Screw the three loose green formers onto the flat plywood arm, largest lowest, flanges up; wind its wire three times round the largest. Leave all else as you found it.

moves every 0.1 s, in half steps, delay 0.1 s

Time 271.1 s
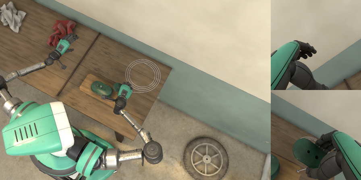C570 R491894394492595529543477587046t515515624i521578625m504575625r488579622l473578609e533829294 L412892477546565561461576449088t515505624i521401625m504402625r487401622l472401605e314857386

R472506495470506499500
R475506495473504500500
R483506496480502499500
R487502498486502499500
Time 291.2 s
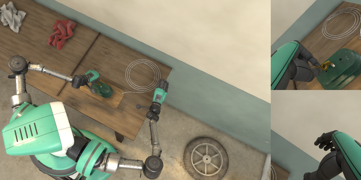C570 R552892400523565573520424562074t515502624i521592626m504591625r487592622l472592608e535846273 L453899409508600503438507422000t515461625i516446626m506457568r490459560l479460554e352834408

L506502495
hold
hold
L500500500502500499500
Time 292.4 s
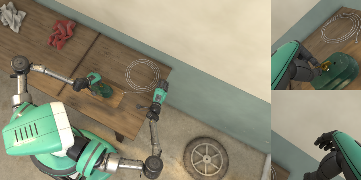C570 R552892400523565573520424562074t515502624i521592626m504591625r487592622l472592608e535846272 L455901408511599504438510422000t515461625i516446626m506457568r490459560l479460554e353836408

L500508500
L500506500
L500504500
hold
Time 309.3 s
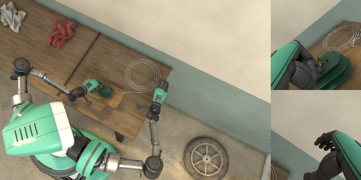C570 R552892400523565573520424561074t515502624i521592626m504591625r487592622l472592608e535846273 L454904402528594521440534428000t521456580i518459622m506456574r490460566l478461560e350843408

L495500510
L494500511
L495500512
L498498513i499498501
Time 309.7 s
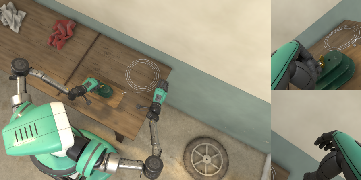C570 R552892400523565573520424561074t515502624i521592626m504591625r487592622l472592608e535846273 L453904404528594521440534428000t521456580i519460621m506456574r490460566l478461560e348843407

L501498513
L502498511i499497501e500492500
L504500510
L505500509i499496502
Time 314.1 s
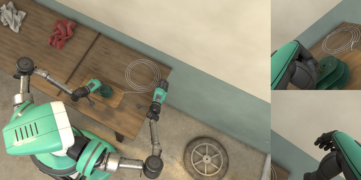C570 R552892401523565573520424562074t515502624i521592626m504591625r487592622l472592608e535847272 L459904401528594521440534428000t521456580i517453624m506456574r490460566l478461560e355843409

Li503515493
L497494497
L506480498i502510495
L506460500i502508496
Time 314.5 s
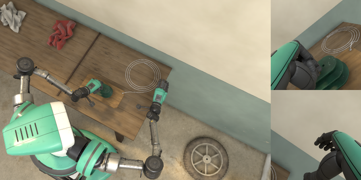C570 R552892400523565573520424562074t515502624i521592626m504591625r487592622l472592608e535847272 L459903401528594520440534428000t521456580i519461621m506456574r490460566l478461560e356842409

L499438508502500499500i500498501e486470496
L483442529505500496500i499495502e462468490
L462468557510498494500i499493503
L447492579513496491500i498493503
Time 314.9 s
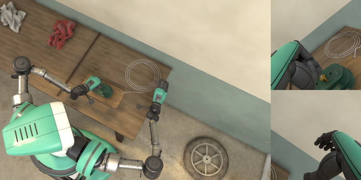C570 R552892400523565573520424561074t515502624i521592626m504591625r487592622l472592608e535847272 L457892405530593523441537428000t521456580i519459622m506456574r490460566l478461560e348838407

L440500587515496490500i499494503
L439502585516498491500e417514466
L441502584516498491500e426510464
L442500585516496491500
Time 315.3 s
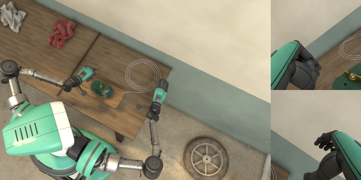C570 R552891400523565573520424561074t515502624i521592626m504591625r487592622l472592608e535847272 L445892424535587534445548432000t521456580i518453624m506456574r490460566l478461560e330841400

L442502585515496492500
L442502585515498492500
L442500585516498491500
L440500587515496490500
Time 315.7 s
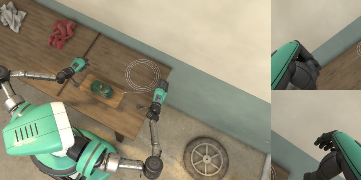C570 R552892400523565573520424561074t515502624i521592626m504591625r487592622l472592608e535847272 L433892442540581544449559437000t521456580i518454624m506456574r490460566l478461560e319845393

L442500585515496490500
L443502584516496491500e485504486
L445500583516496491500
L450500576513498491500
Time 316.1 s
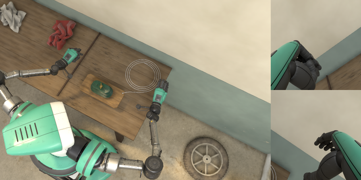C570 R552892400523565573520424561074t515502624i521592626m504591625r487592622l472592608e535847272 L421892461544572553456569443000t521456580i518454624m506456574r490460566l478461560e315846390

L455502564512498492500
L464500550510498494500
L475500538507498496500
L484498524506498498500
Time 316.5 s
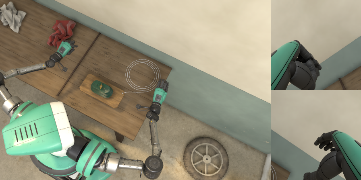C570 R552892400523565573520424562074t515502624i521592626m504591625r487592622l472592608e535847272 L413892474547566559460575448000t521456580i518454624m506456574r490460566l478461560e315848389

hold
hold
hold
L500500500
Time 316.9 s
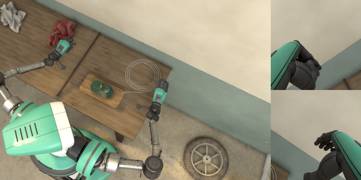C570 R552892400523565573520424561074t515502624i521592626m504591625r487592622l472592608e535847272 L411892476547564561461577449000t521456580i518454624m506456574r490460566l478461560e315848389

hold
B500497500
B500490500
L502498499 B500479501
B501466501
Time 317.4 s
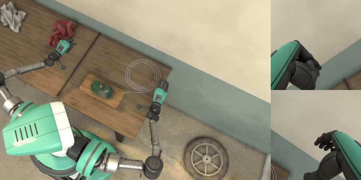C570 R552891400523565573520424562074t515502624i521592626m504591625r487592622l472592608e538847271 L411892476547564561461577449000t521456580i518454624m506456574r490460566l478461560e318848388

B501455501
B501449502
B501446504
R548530503 B501444504
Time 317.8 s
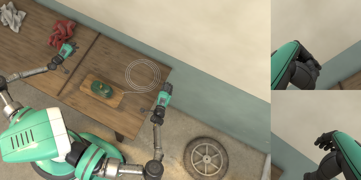C570 R566889391524565572519424562074t515502624i521592626m504591625r487592622l472592608e556848263 L425892466547564561462577449000t521456580i518454624m506456574r490460566l478461560e339849380

R510506505 B501444504
B500447504
R439462500 B499453505
B499459504
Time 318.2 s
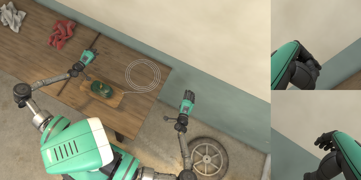C570 R592892382521565573519424562074t515502624i521592626m504591625r487592622l472592608e578847253 L450892455545564562461576448000t521456580i518454624m506456574r490460566l478461560e356848365

R510506502 B500465502
B501471501
B501480501
B500491501
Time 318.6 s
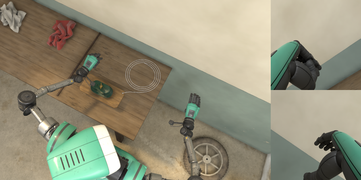C570 R604893376521565573519424562074t515502624i521592626m504591625r487592622l472592608e589847248 L461892448545565562461576448000t521456580i518454624m506456574r490460566l478461560e366848359

hold
hold
hold
hold
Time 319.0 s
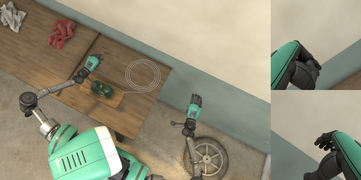C570 R601891376521565573518424562074t515502624i521592626m504591625r487592622l472592608e589847247 L459892448545564562463577448000t521456580i518454624m506456574r490460566l478461560e366848358

hold
hold
R494498500
hold
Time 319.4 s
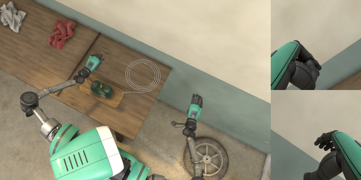C570 R603892376521565573518424562074t515502624i521592626m504591625r487592622l472592608e589847247 L460892448545564562462577448000t521456580i518454624m506456574r490460566l478461560e366848359

hold
hold
R502498499 L502496499
R500496500e500508494 Le496508498
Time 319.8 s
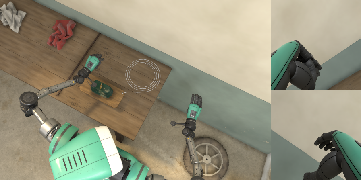C570 R603892376521565573518424562074t515502624i521592626m504591625r487592622l472592608e589847247 L460892448545564562462577448000t521456580i518454624m506456574r490460566l478461560e366848358

Re501518492 Le493518495
Re501526489 Le490526495
Re501524489 Le490524495
R500502500e502524490 L500500500e493524495
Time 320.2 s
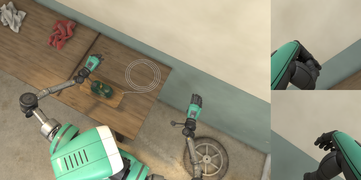C570 R603892376521565573518424562074t515502624i521592626m504591625r487592622l472592608e589851246 L460892448545564562462577448000t521456580i518454624m506456574r490460566l478461560e365853358

Re500516494 L500500500e495516497
R499498498
L500498500
hold
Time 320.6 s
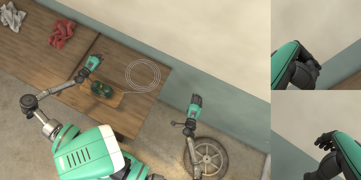C570 R603892376521565573518424562074t515502624i521592626m504591625r487592622l472592608e589853245 L460892448545564562462577448000t521456580i518454624m506456574r490460566l478461560e364855357

hold
hold
R500500500m500499500
Rt500497500i498504500m500488498r500493499l501500500
Rt500492500i496509500m501468484r501468490l502482502
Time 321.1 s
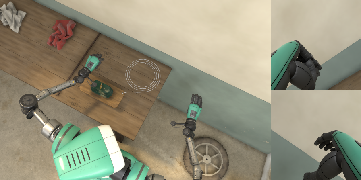C570 R603892376521565573518424562074t515502624i521592626m504591625r487592622l472592608e589853245 L460892448545564562462577448000t521456580i518454624m506456574r490460566l478461560e364855357

Rt500488499i495512498m502456461r502451467l506455490
Rt500489499i496509498m502468456r502459451l507448464
Rm501486469r502481460l504470452
Rm501497487r501497481l500492465
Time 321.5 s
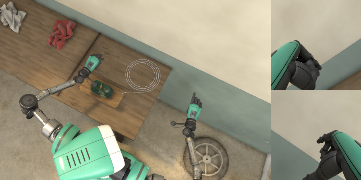C570 R603892376521565573518424562071t515489623i516605624m506545583r489540580l479539586e589853245 L460892448545564562462577448000t521456580i518454624m506456574r490460566l478461560e364855357

Rm500499495l499503485
Rr500500498
Rr500500496l501501497 Lt500500502i499495501
Lt499501517i498481504
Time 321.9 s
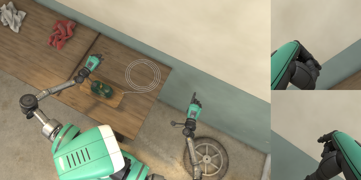C570 R603892376521565573518424562071t515488623i516606624m506544575r490540569l478539561e589853245 L460892448545564562462577448000t521456580i518454624m506456574r490460566l478461560e364855357

Lt497518538i497461504
Lt495546540i498451500l501500500
Lt495550525i499456496
Lt497538506
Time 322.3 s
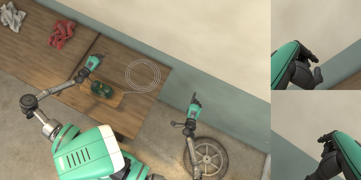C570 R603892376521565573518424562071t515488623i516606624m506543574r490540567l479539559e589853245 L460892448545564562462577448034t517484623i515414628m506456574r490460566l478461560e364855357

Lt499518498
hold
hold
hold
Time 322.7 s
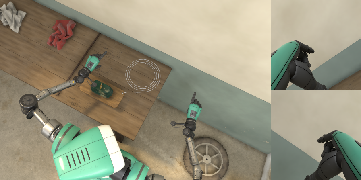C570 R603892376521565573518424562071t515488623i516606624m506543574r490540567l479539559e589853245 L460892448545564562462577448071t515512623i515396624m506456574r490460566l478461560e364855357

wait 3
R480506507498498501500t500510501i500495501
R455514515497496500500t500515502i500490502
R429524522494494500500t500515498i500489501
R413528528494492500500t500512492i500487496
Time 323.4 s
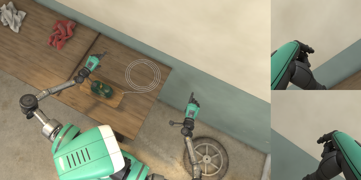C570 R596894378520566573517425563056t515499624i516598625m506543574r490540567l479539559e590854248 L460892448545564562462577448071t515512623i515396624m506456574r490460566l478461560e364855357

R403532532494490500500t500510487i500488491e505496551
R400532532493490501500t500503495
R400532532493490501500t499503495i499496492
R400534532494490502500t500503497i500499500
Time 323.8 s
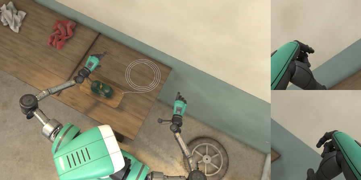C570 R575901384514569571513428568038t515510615i516584617m506543574r490540567l479539559e590854260 L460892448545564562462577448071t515512623i515396624m506456574r490460566l478461560e364855357

R399534530494490502500t500507496i500496502m500500498r500501498l500500499e492504573
R399532530494490500500t500500499i500499498m501500500r500500499l500500501e488502577
R396528530494490500500l500500501e484506575
R396524530493490501500m500500501e480508574
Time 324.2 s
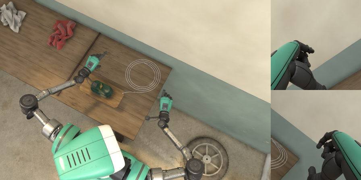C570 R554908391509572568508431572033t515514612i515580615m506543574r490540566l479539559e588855276 L460892448545564562462577448071t515512623i515396624m506456574r490460566l478461560e364855357

R396518530493490501500e474506576
R396518530493490501500e468504579
R397524529493490501500e464510574
R402532525493490501500e460518570
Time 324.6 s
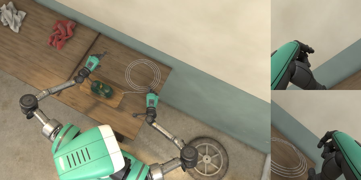C570 R531913397503576565503435576035t515512612i515582613m506543574r490540566l479539560e581857293 L460892448545564562462577448071t515512623i515396624m506456574r490460566l478461560e364855357

R418534521494490500500e461520558
R432534517497492500500e464522547
R450528512498494501500
R464522508
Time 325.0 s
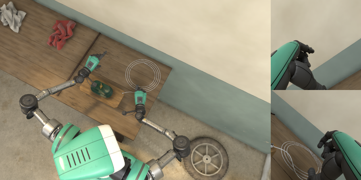C570 R514920401499578562499438578035t515512612i515582613m506543574r490540566l479539560e574861303 L460892448545564562462577448071t515512623i515396624m506456574r490460566l478461560e364855357

R481510506
hold
hold
hold
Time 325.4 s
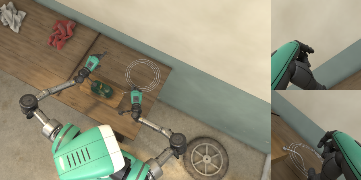C570 R511922402498578562498438578035t515512612i515582613m506543574r490540566l479539560e572863305 L460892448545564562462577448071t515512623i515396624m506456574r490460566l478461560e364855357

hold
hold
R500500497
hold
R502502499
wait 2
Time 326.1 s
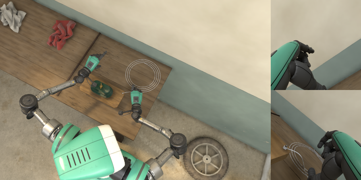C570 R511923402498578562498438578035t515512612i515582613m506543574r490540566l479539560e572863305 L460892448545564562462577448071t515512623i515396624m506456574r490460566l478461560e364855357

R500498500
R500498500499500498500
hold
hold
hold
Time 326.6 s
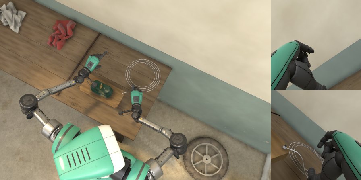C570 R511923402499579562498438579035t515512612i515582613m506543574r490540566l479539560e572863305 L460892448545564562462577448071t515512623i515396624m506456574r490460566l478461560e364855357

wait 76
R498502501
R495514510
R492530521
R489540530e472524522
R488542532e469524525
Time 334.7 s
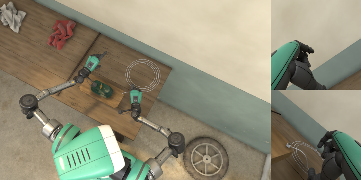C570 R509928406499579561498439579035t515512612i515582613m506543574r490540566l479539560e569867308 L460892448545564562462577448071t515512623i515396624m506456574r490460566l478461560e364855357

R490534528e473522518
R492528518e479520513
R496512511
hold
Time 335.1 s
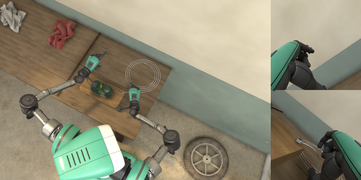C570 R508934411499579561498439579035t515512612i515582613m506543574r490540566l479539560e564870311 L460892448545564562462577448071t515512623i515396624m506456574r490460566l478461560e364855357

hold
Rt501502496i501498496
Rt501505495i501496495
Ri501496495
Rt500505498i500496498
Rt501505499i500496499
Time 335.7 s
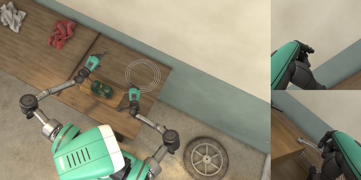C570 R508934411499579562498438579028t516517607i516577608m506543574r490540566l479539560e564870311 L460892448545564562462577448071t515512623i515396624m506456574r490460566l478461560e364855357

Rt501505499i501495500
Ri501495500
Rt500502500i500495500
Ri500495500
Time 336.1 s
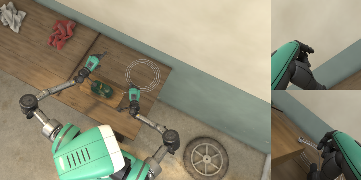C570 R508934411499579562498438579020t517522606i517571608m506543574r490540566l479539560e564870311 L460892448545564562462577448071t515512623i515396624m506456574r490460566l478461560e364855357

Rt500501500i500495500
Rt501503500i501495500
Rt501504500i501495500
Rt501504500i501495500
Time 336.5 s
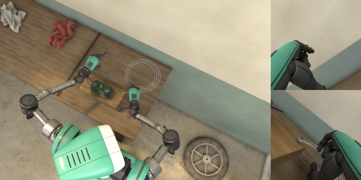C570 R508934411499579562498438579015t517524606i518565608m506543574r490540566l479539560e564870311 L460892448545564562462577448071t515512623i515396624m506456574r490460566l478461560e364855357

Rt500504500i500495500
Rt500503500i500495500
Rt500503500i500495500
Rt500504500i501495500
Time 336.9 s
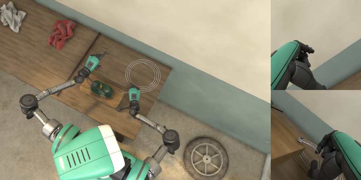C570 R508934411499579562498438579007t517529607i518560608m506543574r490540566l479539560e564870311 L460892448545564562462577448071t515512623i515396624m506456574r490460566l478461560e364855357

Rt500504500i501495500
Rt500504500i501495500
Rt500504500i500495500
Rt500504500
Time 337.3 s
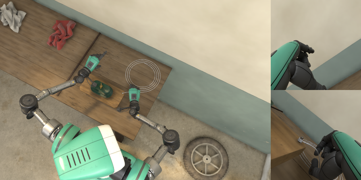C570 R508934411499579562498438579000t517534607i519554608m506543574r490540566l479539560e564870311 L460892448545564562462577448071t515512623i515396624m506456574r490460566l478461560e364855357

Rt500504500
Rt500504500
Rt500504500
Rt500505499
Rt500501499i500498499
